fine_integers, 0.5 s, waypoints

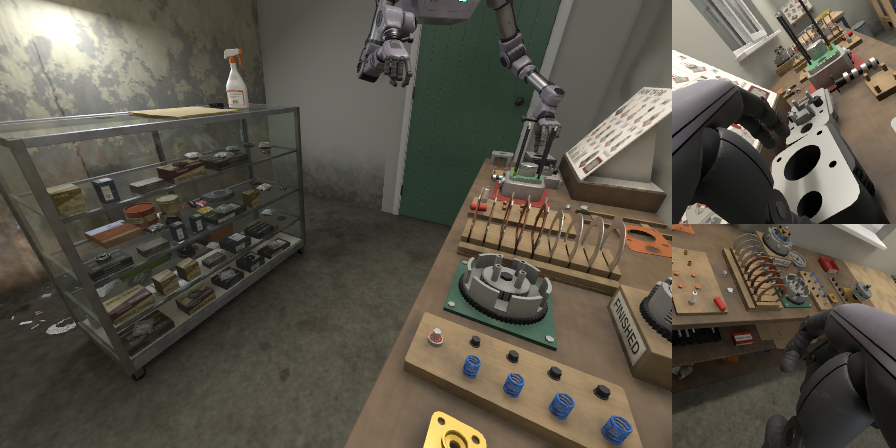R 431 -315 1119, 0 0 -100, 100 0 0, 23, tips 15 20 109, 23 72 110, 5 43 74, -11 40 66, -27 38 59. L 338 393 891, 36 -22 -90, -78 46 -43, 77, tips 15 -1 124, 25 -93 125, 5 -93 125, -11 -40 66, -27 -38 59. Base. Camera 1401 -686 1143, -87 15 -46, 17 99 1
43089,-31500,111906,22182,22236,-43,2280,1531,2000,10867,2323,7248,10951,500,4313,7401,-1134,4043,6599,-2714,3804,5925,33800,39315,89114,-14294,24938,-5618,7735,1507,-63,12448,2473,-9302,12502,500,-9294,12532,-1127,-3975,6608,-2705,-3760,5925,0,0,0

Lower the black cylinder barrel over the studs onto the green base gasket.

43091,-31500,111908,22183,22239,-40,2270,1530,1924,10867,2331,7242,11002,500,4341,7349,-1145,4061,6560,-2721,3802,5933,33662,39385,83952,-14087,24958,-5706,7699,1526,-74,12396,2459,-9285,12503,500,-9276,12531,-1126,-3973,6543,-2703,-3761,5917,-1,-1,-1
